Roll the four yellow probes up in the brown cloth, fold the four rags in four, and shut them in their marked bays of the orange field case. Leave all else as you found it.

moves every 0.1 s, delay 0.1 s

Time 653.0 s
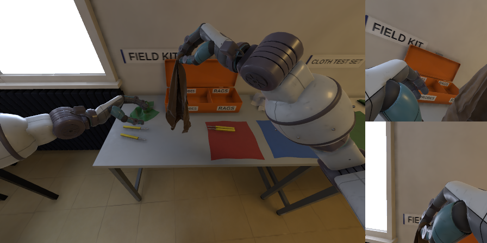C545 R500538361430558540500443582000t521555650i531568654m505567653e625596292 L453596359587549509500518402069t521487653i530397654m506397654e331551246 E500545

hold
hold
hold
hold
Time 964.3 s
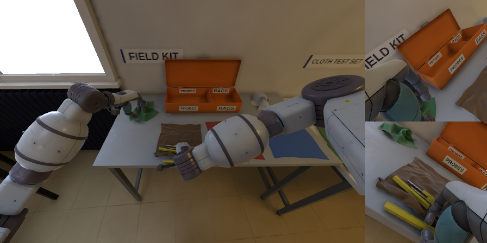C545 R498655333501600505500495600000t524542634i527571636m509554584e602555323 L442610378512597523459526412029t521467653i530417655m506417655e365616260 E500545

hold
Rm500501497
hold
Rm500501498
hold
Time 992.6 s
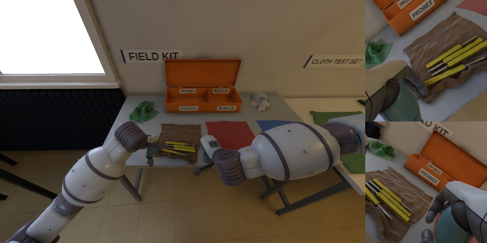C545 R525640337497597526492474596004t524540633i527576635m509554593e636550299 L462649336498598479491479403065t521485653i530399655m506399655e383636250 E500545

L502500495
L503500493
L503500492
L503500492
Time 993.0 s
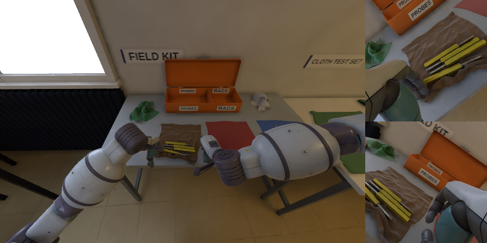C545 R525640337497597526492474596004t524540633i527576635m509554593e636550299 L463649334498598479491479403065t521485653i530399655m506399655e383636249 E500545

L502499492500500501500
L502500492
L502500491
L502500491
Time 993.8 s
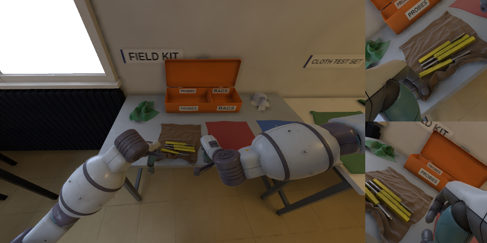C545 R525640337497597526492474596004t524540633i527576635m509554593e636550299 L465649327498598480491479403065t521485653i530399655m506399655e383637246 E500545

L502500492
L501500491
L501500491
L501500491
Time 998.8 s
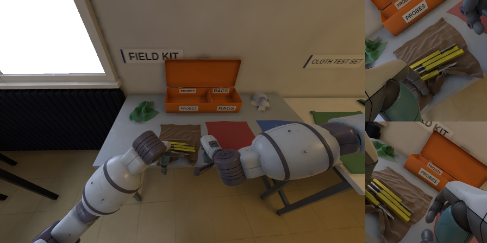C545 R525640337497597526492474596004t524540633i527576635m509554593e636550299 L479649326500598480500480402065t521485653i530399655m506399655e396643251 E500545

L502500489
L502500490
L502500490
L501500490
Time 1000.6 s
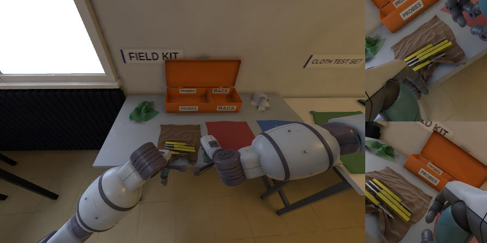C545 R525640337497597526492474596004t524540633i527576635m509554593e636550299 L480648314500598479500479402065t521485653i530399655m506399655e395644245 E500545

L494487500500500501500
L490485502500504500500
L485488503499508500500
L480491505500511500500
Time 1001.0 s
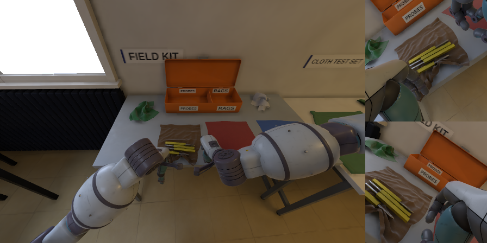C545 R525640337497597526492474596004t524540633i527576635m509554593e636550299 L477643315499598480497479402065t521485653i530399655m506399655e393643247 E500545

L478495505500514500500
L478497505500515500500
L478498506499515500500
L478498506499515500500
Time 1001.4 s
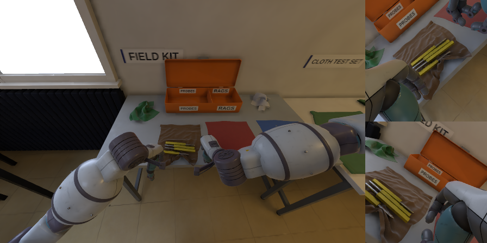C545 R525640337497597526492474596004t524540633i527576635m509554593e636550299 L468641317494598480478479405065t521485653i530399655m506399655e382637246 E500545

L477498506500515499500
L477497505500515499500
L478497505500515499500
L481497505500513500500
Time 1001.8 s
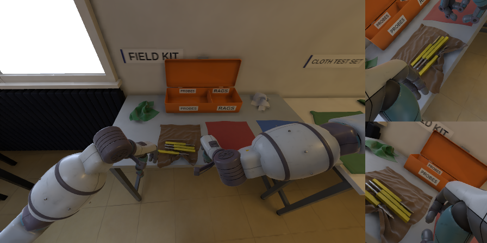C545 R525640337497597526492474596004t524540633i527576635m509554593e636550299 L459640319490598481458479412065t521485653i530399655m506399655e371629244 E500545

L483499505500511500500
L488499503500508500500
L492499502500505500500
L496500501
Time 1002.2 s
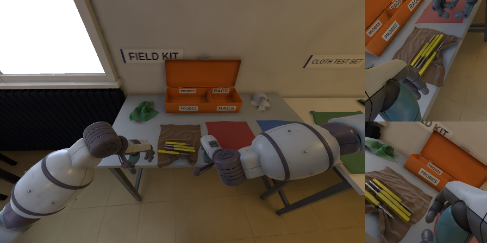C545 R525640337497597526492474596004t524540633i527576635m509554593e636550299 L452639321488598483446479419065t521485653i530399655m506399655e363622242 E500545

hold
L500500500
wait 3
Rt500499502i499502503m500500501
Rt501491510i498513513m499502514
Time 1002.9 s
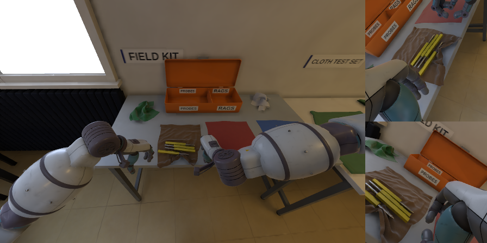C545 R525640337497597526492474596005t524540633i527576635m509554593e636550299 L452639321487598483445479419065t521485653i530399655m506399655e362621242 E500545

Rt501474519i499532519m498514538
Rt500461518i500543514m497548555
Rt501461509i505535504m498570543
Rt498473500i505516499m499559519
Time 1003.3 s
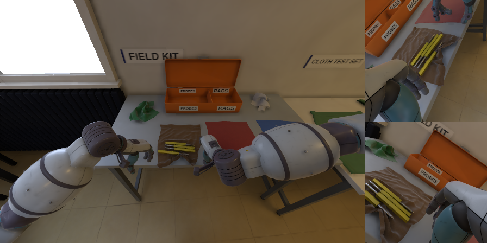C545 R525640337497597526492474596075t524506654i525619656m506585646e636550299 L452639321487598483445479419065t521485653i530399655m506399655e362621242 E500545

Rt497487497i504507498m500527501
Rt497495498m500510499
hold
hold
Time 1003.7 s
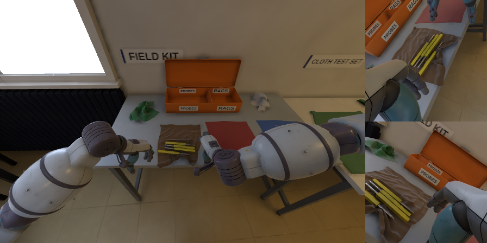C545 R525640337497597526492474596119t522487652i530630653m505629654e636550299 L452639321487598483445479419065t521485653i530399655m506399655e362621242 E500545

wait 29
R500500499499499500500t500501500i500499500m500499500 L501500501
R499499498498498499500t500503501i500496501m500496500 L502501501499500500500t501499500i500501500m500501500
R498499496496497499500 L505501502
R497498495494496499500t500506501i500495501m500498500 L506501503499499500500
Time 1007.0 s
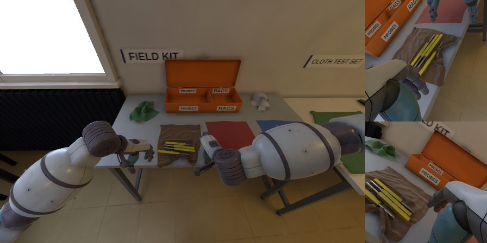C545 R525640337498597525490475596119t522488652i530628654m505629654e637550299 L452639321488598483445479419065t521484653i530399655m506400655e362622242 E500545

R497498493492494499500t500505501i500495500m500497500 L508501504i500501500
R497497493492494498500t500505500i500495500m500495500 L510501504499499501500t500499500i500502500m500501500
R496497492491494498500t500505500i500495500m500494500 L511502504499499501500t500497500
R496497492491493498500t500505500i500495500m500494500e499482502 L510502505499498501500t500493499i500504499m500503499
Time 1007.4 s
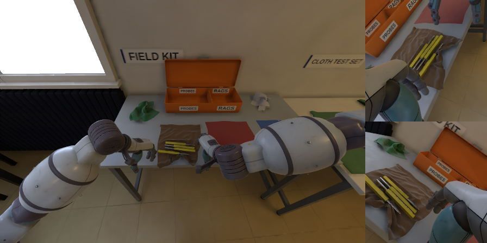C545 R524640334498599515483485597108t522494653i530621654m505624654e637546299 L455640323487597481446477419063t522484653i530401655m506400655e366624246 E500545

R496497492491493499500t500506500i500495500m500494500e499482501 L510502505499498500500t500499500i500501500m500501500
R496497492491493498500t500506500i500495500m500495500 L510501505499498500500t500495500i500504500m500503500
R496498492491493498500t500506500i500495500m500495500 L510501505499499501500t500502500i500499500m500501500
R496498494491493498500t500506500i500495500m500494500 L510502505499499501500t500501500i500501500m500501500
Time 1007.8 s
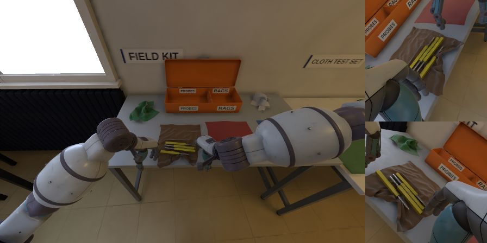C545 R522639329501600501472499596092t522502653i530614655m506616654e636537300 L460641325487597479449475418054t522479653i530404655m506403654e372627251 E500545

R495500496491494498500t500506500i500495500m500495500 L510502504499499501500i500499500
R494501498491494498500t500505500i500495500m500494500 L510502504499498500500t500500501
R494503501492493497500t500505500i500495500m500495500 L509503504499498500500t500499500i500501500
R493504504492492497500t500505500i500495500m500494500e488491510 L509505504t500499500
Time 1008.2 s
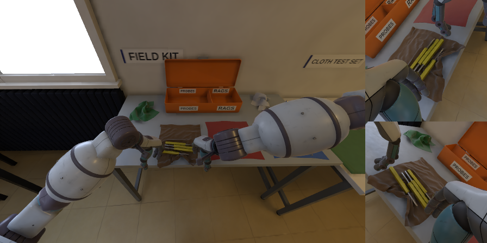C545 R521639327504599490464511593080t522508653i530608654m506610654e634533302 L463641326487596477450474417056t521480653i530404655m506404654e375628254 E500545

R493505504492492497500t500505500i500495500m500495500e486492511 L509506503
R493506504493493497500t500504500i500495500m500494500e485492512 L508507502500500500500
R494508504494494497500t500504500i500495500m500495500e484496512 L507508502
R494511502495495498500t500504500i500495500m500495500 L506508501
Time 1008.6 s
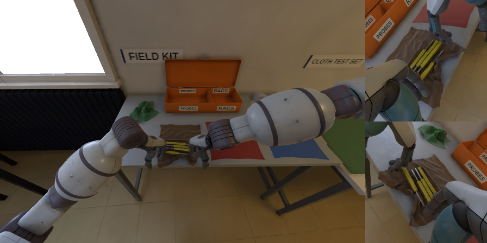C545 R518641328511598481455522587068t522514653i530602654m506603654e628530307 L467644327487596476451473417055t522479653i530405655m506404654e378630256 E500545

R497513501497497499500t500504500i500496500m500495500 L506508501500500500500
R499512500t500504500 L506506501
R500509500i500498500m500499500 L504504501
R499506500500500500500t499500500i500499500m500499500 L503503500
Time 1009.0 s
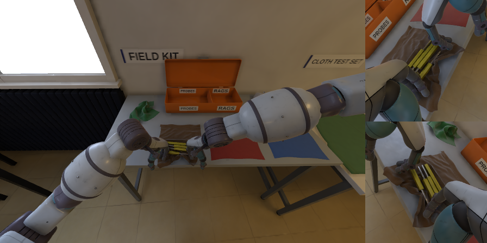C545 R517645328514596476452528583057t522519653i530596655m506597654e625531310 L470647328486596476451472417055t522479653i530405655m506404654e380632256 E500545

Rt499500500
hold
Rt500501500
hold
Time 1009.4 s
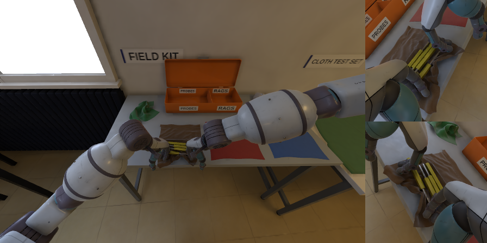C545 R516647329514596476452528583056t521519653i530596655m506596654e624532310 L470648328486596476451473417055t522479653i530405655m506404654e381632256 E500545

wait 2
R500501500 L500501500
R500502500
L500502500
R500501500
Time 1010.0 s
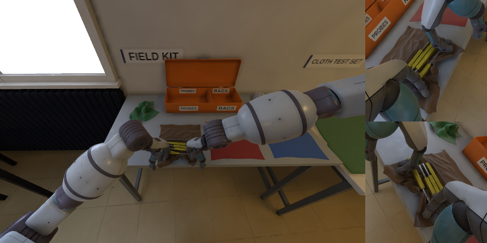C545 R516647329514596476452528583055t521520653i530596655m506596654e624533310 L470648328486596476451473417055t522479653i530405655m506404654e381632256 E500545

R500501500 L500502500
hold
R500501500
hold
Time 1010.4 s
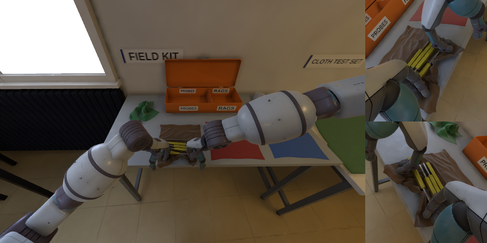C545 R516648329514596476452528583055t521520653i530596655m506596654e624533310 L470648328486596476451473417055t522479653i530405655m506404654e381632255 E500545

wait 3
R500501500 L500501500
R500502500 L500502500
hold
R501502500 L500502500
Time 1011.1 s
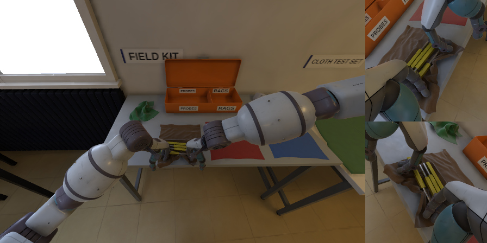C545 R516648329514596476452527583055t521520653i530595654m506596654e624533310 L470649328486596476451473417055t522479653i530405655m506404654e381632255 E500545

hold
L500502500i500499500
Ri500501500
L499502499
R502502499 L497502498
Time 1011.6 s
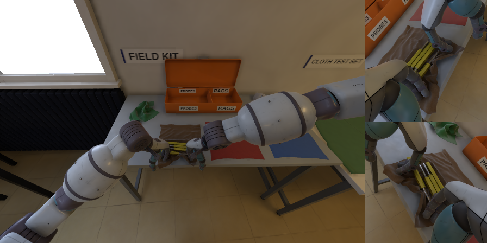C545 R516648329514596477452527583055t521520653i530595654m506596654e624534310 L470649328487596477451473417054t522479653i530405654m506404654e381632255 E500545

R504502497i501502501 L496501498t500501500
R505502496 L496501497
R505502496 L496502497
R504502496i500501500 L496502497i500499500
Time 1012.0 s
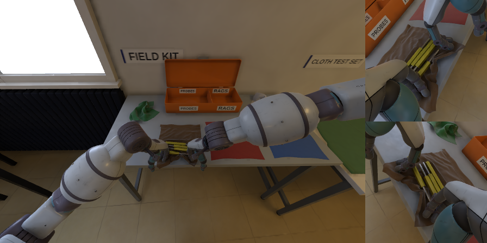C545 R518648328513596477452527583055t521520653i531596655m506596654e626534309 L469649327487596477451473417055t521480653i530405654m506404654e379632254 E500545

R504502497 L496501498
R504502497 L495501498
R504502497 L495501497
R505502496i499500500 L496501497
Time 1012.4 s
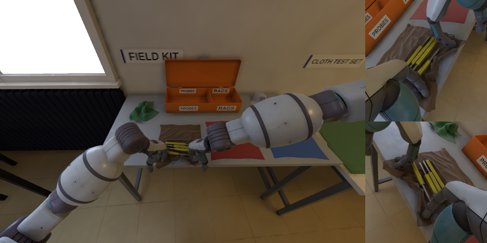C545 R519648327513596477451527583055t521520653i530596655m506596654e627534308 L467649326487596477451473417056t521480653i530404654m506404654e378631252 E500545

R505502496 L496501497
R505502497 L496501497
R504502497 L496502497
R504502497 L496502498
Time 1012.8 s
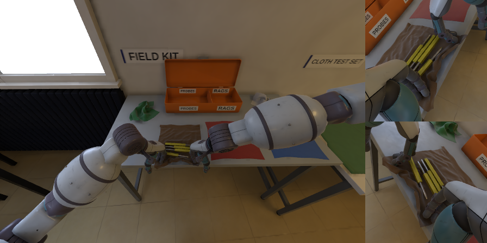C545 R521648326513596477452527583055t521520653i530596655m506596654e629534307 L466649325487596477451473417056t521480653i530404654m506404654e376631251 E500545

R504502496 L496501498
R504502496 L495501497
R504502497 L495501497i500500501
R504502497 L495502497
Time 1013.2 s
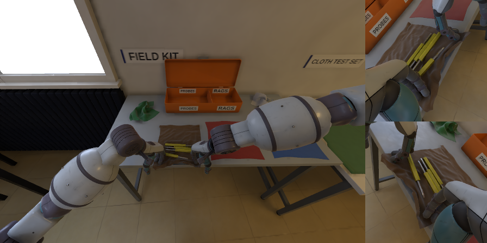C545 R522648324513596477452527583055t521520653i530596655m506596654e630534305 L464649324487596477451473417056t521480653i530404654m506404654e375630249 E500545

R503502497
L498502499
hold
hold
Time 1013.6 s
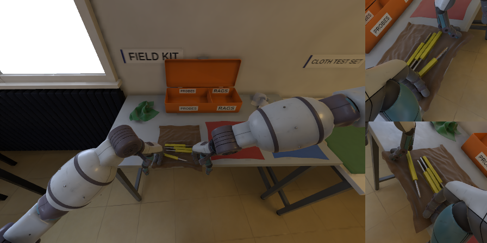C545 R523648324513596477452527583055t521520653i530596655m506596654e631535305 L463649324487596477451474417056t521480653i530404655m506404654e373630248 E500545

hold
R501498500e501501499 L500498500499500501500i500499500
R501495500e505504496 L499494500i500499499
R500489501e507505494 L498487500i500500499
R498484501500501499500e505501496 L495481500501499500500t500499500i500501500m500501500
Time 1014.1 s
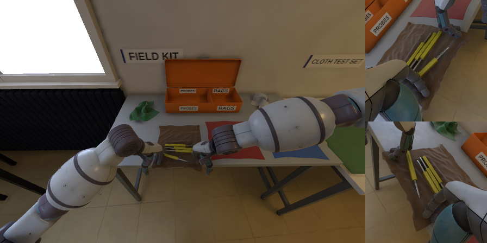C545 R523647323514596476452527583055t521520653i530596655m506596654e632535304 L463648323487596476451473417056t521480653i530404655m506404654e374629249 E500545

R495483503502504500500e501498499 L486482499505500497500
R492484506505507501500e499499501 L476486498509501494500i500501500m500501500
R489489508506509502500e498504503 L469491497511502493500t500497500i500502500m500501500
R488492508507510503500e494506505 L468493497512502492500t500499500i500501500m500501500
